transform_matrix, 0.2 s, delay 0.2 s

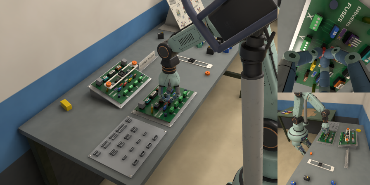R 408 51 41, -1 1 -100, 96 27 -1, 0, tips 0 -10 145, 5 5 144, -4 5 144. Base. Camera -307 775 820, 64 -50 -59, -64 -76 -6
matrix: -0.268 0.963 -0.008 0.408 0.963 0.268 0.011 0.051 0.012 -0.005 -1.000 0.041; gripper: 0.000; thumb: 0.000 -0.010 0.145; index: 0.005 0.005 0.144; middle: -0.004 0.005 0.144
base: 0.000 0.000 0.000

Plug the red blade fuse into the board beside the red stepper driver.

matrix: -0.270 0.963 -0.012 0.409 0.963 0.271 0.016 0.051 0.019 -0.007 -1.000 0.027; gripper: 0.045; thumb: 0.000 0.022 0.119; index: -0.029 -0.017 0.105; middle: 0.031 -0.018 0.104
